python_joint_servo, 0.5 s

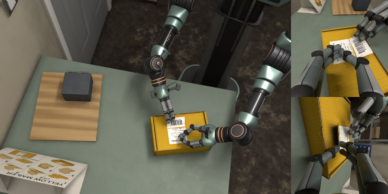R joints -6 -1 85 -125 48 114, 510 -85 98, 58 62 -53, 46 28 84, 0, tips 0 -8 146, 12 6 147, -12 7 147. L joints 21 -6 55 52 -67 -1, 561 -3 102, 21 -79 -57, -96 -26 0, 0, tips 0 6 145, 12 -4 146, -12 -3 146. Torso joints 881. Base. Camera 994 21 1278, -40 -18 -90, -44 90 1
right.servo_j([-0.103, -0.022, 1.492, -2.181, 0.835, 1.989])
right.gripper.move(0.000)
right.move_thumb(0.000, -0.008, 0.146)
right.move_index(0.012, 0.006, 0.147)
right.move_middle(-0.012, 0.007, 0.147)
left.servo_j([0.360, -0.106, 0.965, 0.904, -1.166, -0.020])
left.gripper.move(0.000)
left.move_thumb(0.000, 0.006, 0.145)
left.move_index(0.012, -0.004, 0.146)
left.move_middle(-0.012, -0.003, 0.146)
torso.move(0.881)
base.move(0.000, 0.000, 0.000)

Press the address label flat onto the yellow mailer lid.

right.servo_j([-0.106, -0.023, 1.495, -2.181, 0.835, 1.988])
right.move_thumb(0.000, -0.003, 0.144)
right.move_index(0.012, 0.003, 0.146)
right.move_middle(-0.012, 0.004, 0.146)
left.servo_j([0.464, -0.142, 0.740, 1.015, -1.058, -0.142])
left.move_thumb(0.000, 0.004, 0.144)
left.move_index(0.012, -0.003, 0.145)
